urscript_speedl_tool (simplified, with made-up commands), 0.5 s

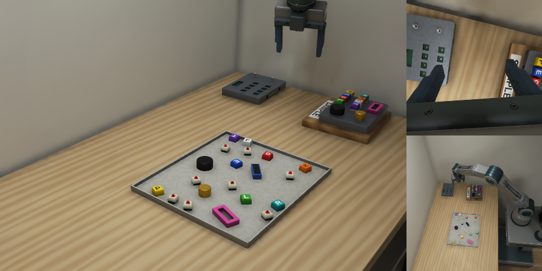R 237 357 1171, 12 95 30, 94 -1 -34, 84. Base. Camera 1318, 1 45 89, 100 -2 0

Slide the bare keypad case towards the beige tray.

speedl(in_tool([0.063, -0.162, 0.099, -0.16, 0.34, 0.32]), a=5)
rq_move(60)
set_base([0.000, 0.000, 0.000])
